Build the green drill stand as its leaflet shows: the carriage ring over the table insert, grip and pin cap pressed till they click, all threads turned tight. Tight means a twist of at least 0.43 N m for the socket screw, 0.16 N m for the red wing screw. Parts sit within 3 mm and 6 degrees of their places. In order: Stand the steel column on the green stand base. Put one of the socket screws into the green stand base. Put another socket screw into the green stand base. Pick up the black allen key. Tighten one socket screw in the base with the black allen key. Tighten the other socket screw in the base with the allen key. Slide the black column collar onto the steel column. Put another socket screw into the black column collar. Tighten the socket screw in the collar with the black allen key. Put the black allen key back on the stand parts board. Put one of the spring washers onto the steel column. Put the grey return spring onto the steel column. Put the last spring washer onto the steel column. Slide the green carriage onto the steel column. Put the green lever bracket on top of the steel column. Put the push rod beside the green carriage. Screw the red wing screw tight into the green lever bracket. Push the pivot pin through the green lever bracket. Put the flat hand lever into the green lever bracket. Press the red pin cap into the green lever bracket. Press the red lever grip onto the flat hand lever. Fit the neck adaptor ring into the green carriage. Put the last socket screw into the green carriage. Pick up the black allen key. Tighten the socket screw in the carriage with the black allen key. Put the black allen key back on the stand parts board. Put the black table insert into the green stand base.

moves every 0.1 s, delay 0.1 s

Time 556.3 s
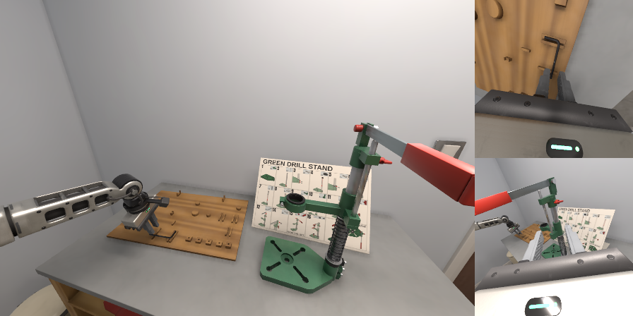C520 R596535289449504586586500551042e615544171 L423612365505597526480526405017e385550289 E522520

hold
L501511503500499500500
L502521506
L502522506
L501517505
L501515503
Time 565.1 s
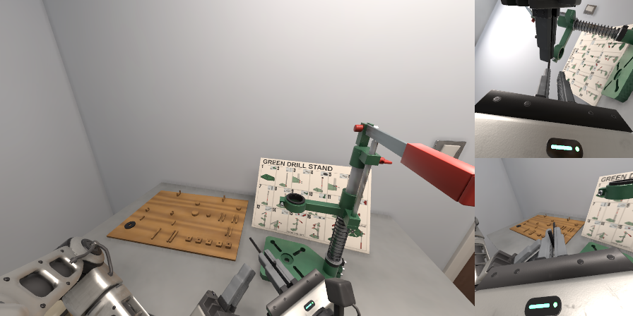C520 R513578314457503590590490543004e601589235 L507588313564450558537587534015e416578307 E522520

R496495512503517494500 L494506498492506501500
R496496513503516495500 L493504502489510502500
R496497515502516495500 L496497510487512502500
R499497515502517495500 L500491515486512502500e481469503
R503496514502517494500 L502484518486512502500
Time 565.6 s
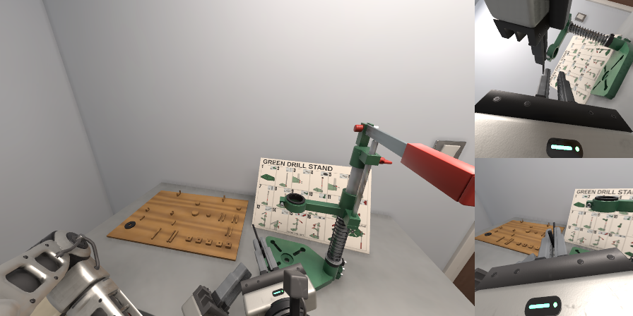C520 R511576321487500599597479513004e584597245 L505589314572460556538591516015e409571307 E522520

R510493507501517495500 L504477520486512502500
R519488498500517495500 L505471522486511503500
R524486491500517495500 L507465522486511503500
R525485490500517495500 L511459522487510503500
R519489493501513503500 L515456521489508503500
